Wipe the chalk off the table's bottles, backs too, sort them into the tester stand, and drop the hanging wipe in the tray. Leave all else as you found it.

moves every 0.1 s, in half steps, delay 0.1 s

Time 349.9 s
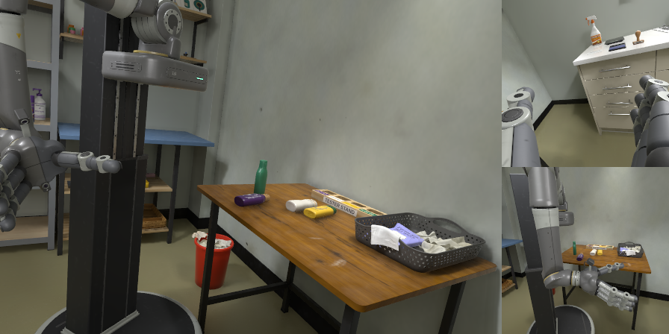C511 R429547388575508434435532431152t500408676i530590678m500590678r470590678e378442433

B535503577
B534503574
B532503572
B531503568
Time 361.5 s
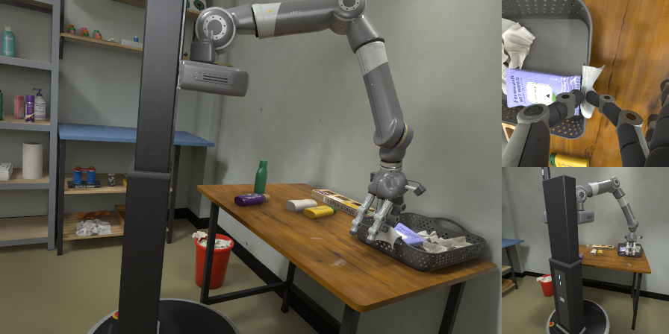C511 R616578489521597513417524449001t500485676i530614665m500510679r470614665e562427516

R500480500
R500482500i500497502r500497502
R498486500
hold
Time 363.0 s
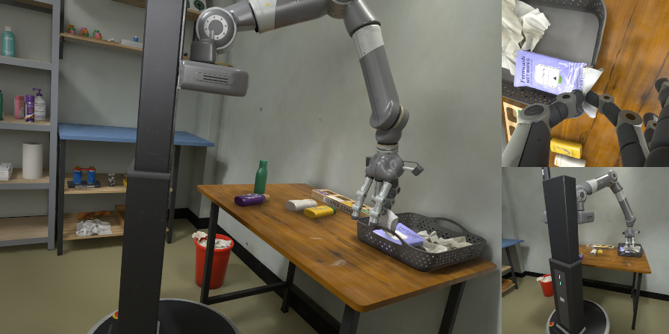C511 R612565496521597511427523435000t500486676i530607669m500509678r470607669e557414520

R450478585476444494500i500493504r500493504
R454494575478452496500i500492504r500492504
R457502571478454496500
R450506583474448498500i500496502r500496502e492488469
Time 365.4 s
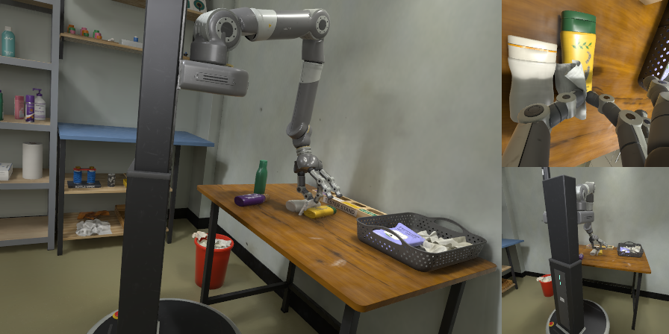C511 R575586565531589467560455434000t500487675i530595676m500509678r470595676e547427571

R511518483
R504512494
R500506500
hold
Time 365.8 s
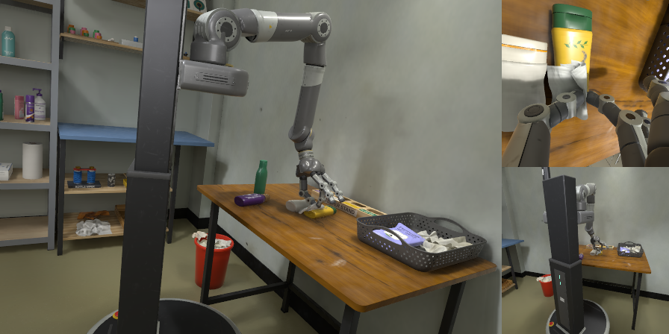C511 R577589562531589467560455434000t500487675i530595676m500509678r470595676e549429570

hold
R514506521
R529506542
R542508553
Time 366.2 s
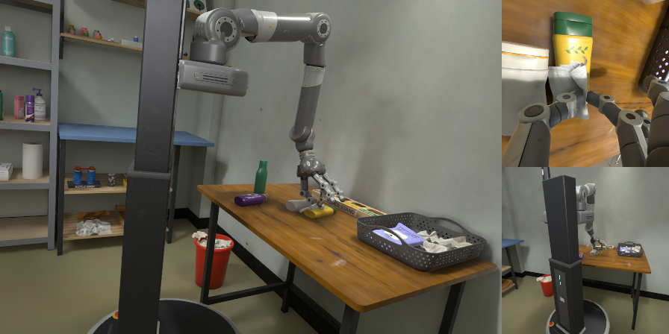C511 R578589564531589467560455434000t500487675i530595676m500509678r470595676e549430570

R548508552
R536506535
R517506515
R489506491
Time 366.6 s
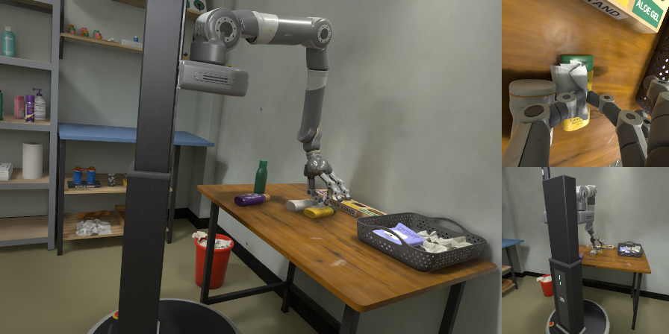C511 R587589574530589466560455434000t500487675i530595676m500509678r470595676e550434570

R464506469e496492504
R449504454
R446504450
R461506463
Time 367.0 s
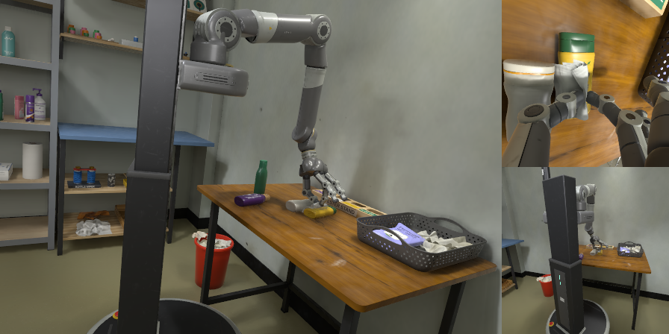C511 R580589567531589467560455434000t500487675i530595676m500509678r470595676e549431570

R481506483
R509506509
R532506530
R547506544
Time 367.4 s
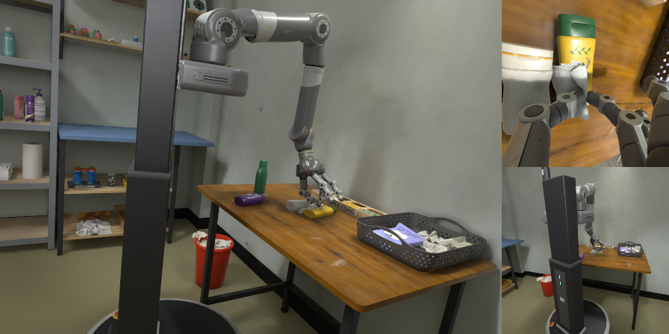C511 R579589566531589467560455434000t500487675i530595676m500509678r470595676e548430571

R551506548
R538506535
R517506515
R489506489
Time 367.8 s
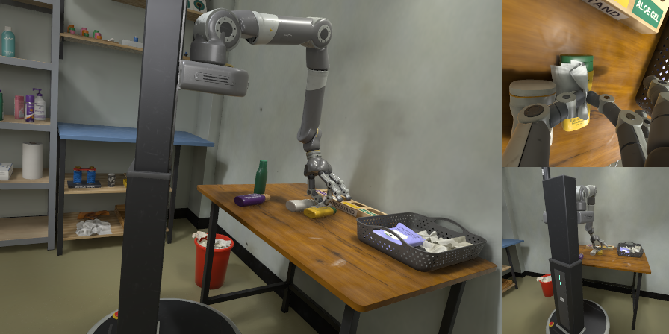C511 R588589574530589466560455434000t500487675i530595676m500509678r470595676e550434570

R464506469
R449504454
R446504450
R461506463
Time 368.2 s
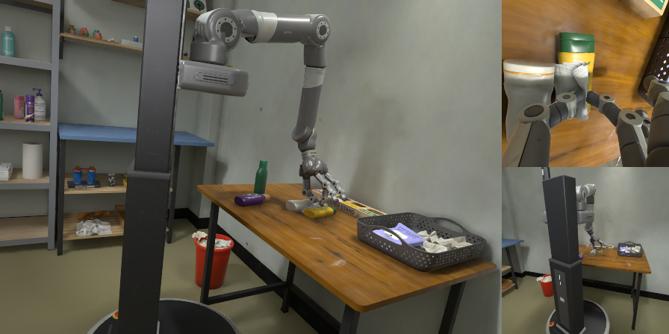C511 R580589567531589467560455434000t500487675i530595676m500509678r470595676e549431571

R477504480
R493498487
R501492490
R509500487
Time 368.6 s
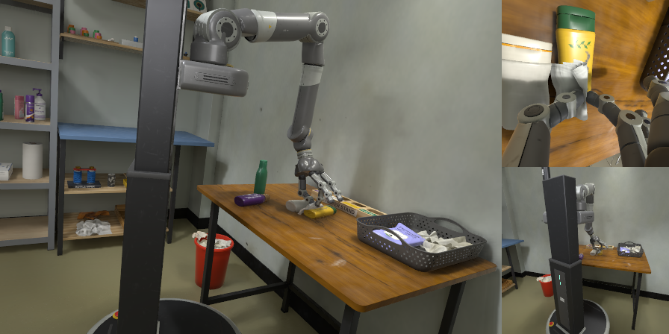C511 R576588563531589467560455434000t500487675i530595676m500509678r470595676e547429572

R517510487
R530510504e513516487
R542506527e513518487
R551508542
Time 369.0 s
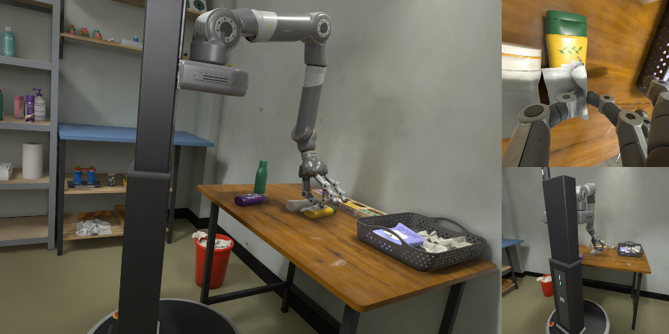C511 R581589563531589467560455434000t500487675i530595676m500509678r470595676e549430570

R553508548
R537508537
R517506517
R489506491
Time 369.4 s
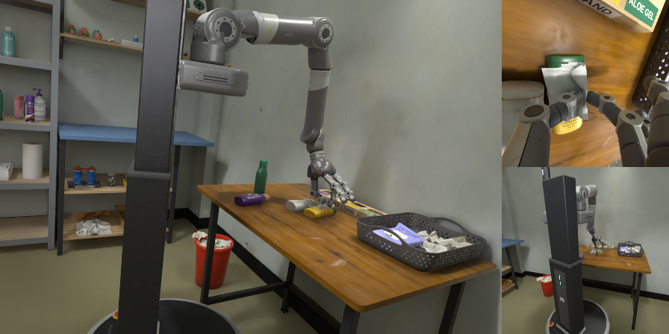C511 R590589571530589466560455434000t500487675i530595676m500510678r470595676e551434568

R464506467
R449506454
R445506452
R458506465
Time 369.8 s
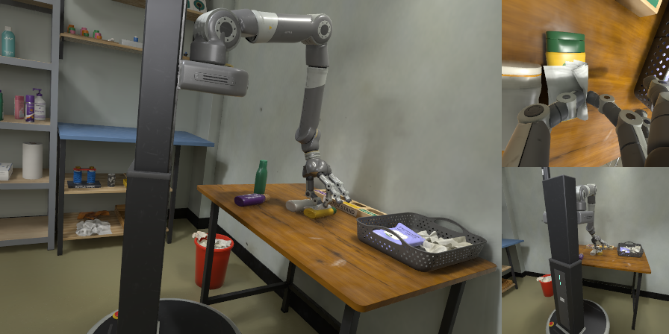C511 R583589564531589467560455434000t500487675i530595676m500509678r470595676e550431569

R481506483
R509506509
R532508530
R547508546
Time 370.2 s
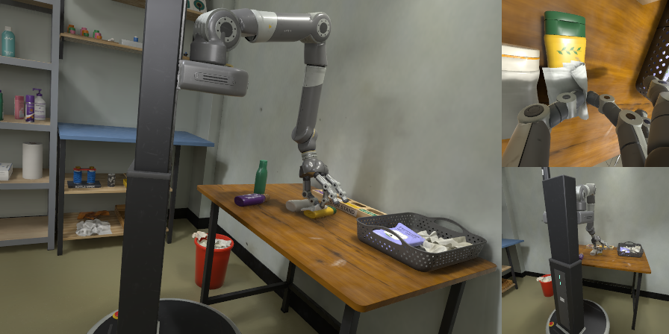C511 R580589562531589467560455434000t500487675i530595676m500509678r470595676e549430570

R551508548
R538508535
R517506517
R489506491
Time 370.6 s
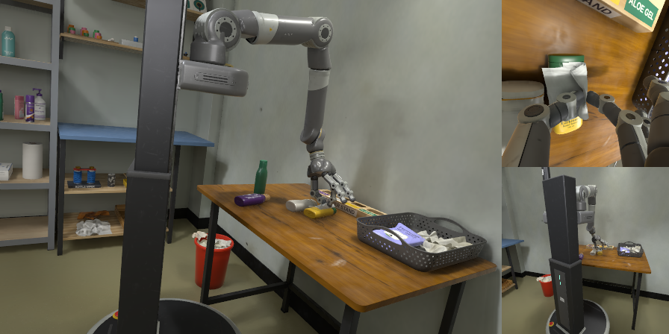C511 R590589571530589466560455434000t500487675i530595676m500509678r470595676e551434569

R464506469
R449506454
R446506450e491490509
R459506463
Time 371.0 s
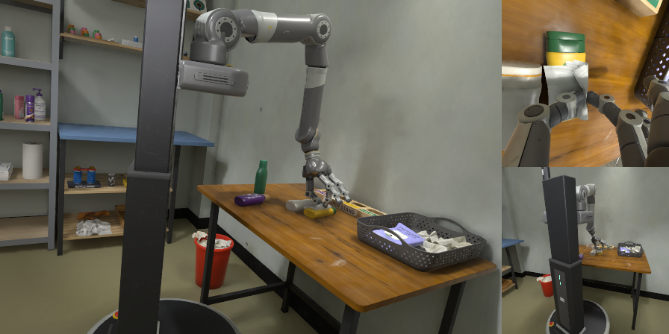C511 R583589564531589467560455434000t500487675i530595676m500509678r470595676e549431570

R477506480
hold
R494506498
hold
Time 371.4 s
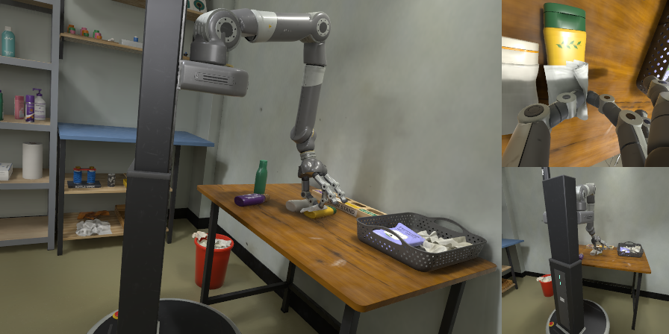C511 R579589561531589467560455434000t500487675i530595676m500509678r470595676e548429571

hold
R494494504
R489480509498502500500
R478462522498504500500
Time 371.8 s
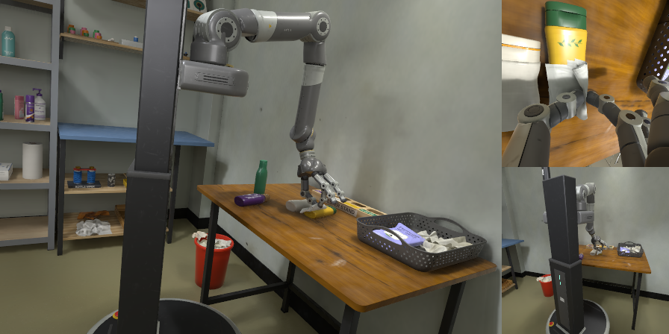C511 R578588561531589467560455434000t500487675i530595676m500509678r470595676e548429571

R463450535500506500500
R448446552500508500500
R435452563500510500500
R433472569500512500500
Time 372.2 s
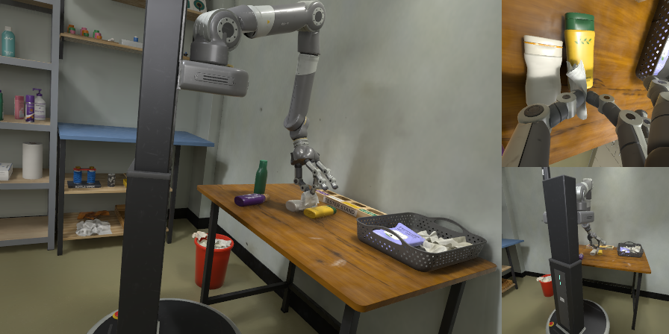C511 R569577570529589465556455430000t500487675i530595676m500509678r470595676e542420574

R435494563498512502500
R453516541498510502500
R473532518500508500500
R494536498
